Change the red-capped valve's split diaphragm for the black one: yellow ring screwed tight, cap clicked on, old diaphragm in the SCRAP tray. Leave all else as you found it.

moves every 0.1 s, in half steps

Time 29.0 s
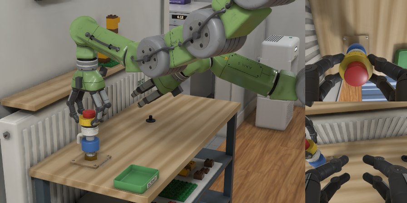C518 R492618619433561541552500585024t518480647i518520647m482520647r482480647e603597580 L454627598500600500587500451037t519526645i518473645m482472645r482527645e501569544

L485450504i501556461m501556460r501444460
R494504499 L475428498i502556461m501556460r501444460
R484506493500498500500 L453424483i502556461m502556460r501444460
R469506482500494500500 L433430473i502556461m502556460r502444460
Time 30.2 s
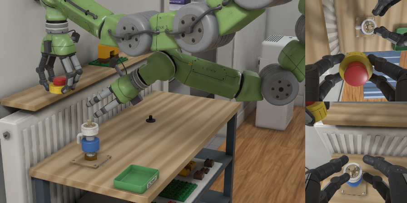C518 R460618598424558528534500594024t518480647i518520647m482520647r482480647e579597582 L436600587500600500587500451037t519526645i518473645m482472645r482527645e489556542

R481506489499496502500 Li502556461m502556460r502444460
Lt499460478i502556461m502556460r502444460
Li502556461m502556460r502444460
Li502556461m502556460r502444460
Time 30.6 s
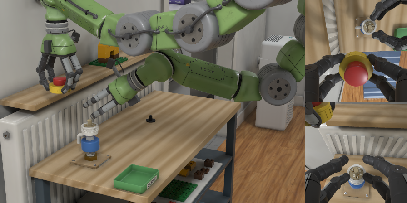C518 R458618597423558526532500595024t518480647i518520647m482520647r482480647e578597582 L436600587500600500587500451037t519526645i518473645m482472645r482527645e489556542

Li502556461m502556460r502444460
Li502556461m502556460r502444460
R492508503 Li502556461m502556460r502444460
R487514505 Li502556461m502556460r502444460
R477522507 Li502556461m502556460r502444460
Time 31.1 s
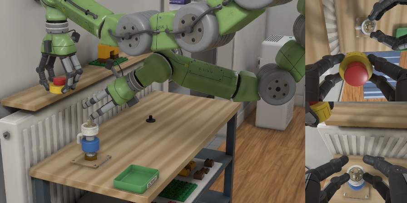C518 R457619598423558526532500595024t518480647i518520647m482520647r482480647e577597582 L436600587500600500587500451037t519526645i518473645m482472645r482527645e489556542

R467530510 Li502556461m502556460r502444460
R470534509 Li502556461m502556460r502444460
R482530505 Li502556461m502556460r502444460
R493524501 Li502556461m502556460r502444460
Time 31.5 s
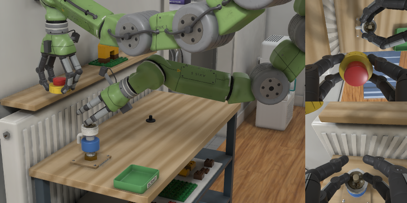C518 R452624599423558526532500595024t518480647i518520647m482520647r482480647e573596582 L436600587500600500587500451037t519526645i518473645m482472645r482527645e489556542

R496518500 Li502556461m502556460r502444460
Li502556461m502556460r502444460
R497510501 Li502556461m502556460r502444460
Li502556461m502556460r502444460
Li502556461m502556460r502444460
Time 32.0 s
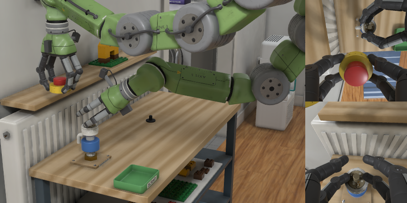C518 R452626599422557526532500595024t518480647i518520647m482520646r482480647e573596582 L437600587500600500587500451037t519526645i518473645m482472645r482527645e489556542

Li502556461m502556460r502444460
R497506501 Li502556461m502556460r502444460
R497502501 Li502556461m502556460r502444460
R495500502 Li502556461m502556460r502444460
R495500502 Li502556461m502556460r502444460
